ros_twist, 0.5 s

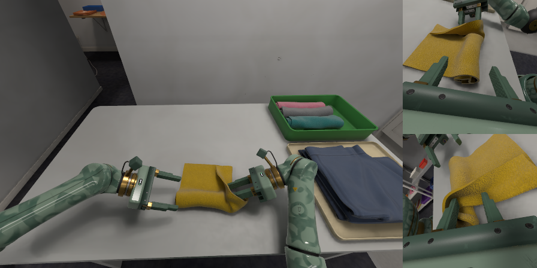R 422 -99 32, -9 89 -45, 89 -13 -43, 44. L 406 79 59, 1 -91 -41, -100 0 -1, 80. Base. Head 0 45. Camera 192 0 523, 71 0 -71, 0 -100 0

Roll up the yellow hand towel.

right_twist: {linear: {x: 0.000, y: 0.000, z: 0.000}, angular: {x: 0.00, y: 0.00, z: 0.00}}
right_gripper: {position: 0.044}
left_twist: {linear: {x: -0.002, y: -0.034, z: -0.066}, angular: {x: -0.02, y: 0.00, z: 0.00}}
left_gripper: {position: 0.080}
cmd_vel: {linear: {x: 0.000, y: 0.000}, angular: {z: 0.000}}
head: {pan: 0.00, tilt: 0.00}
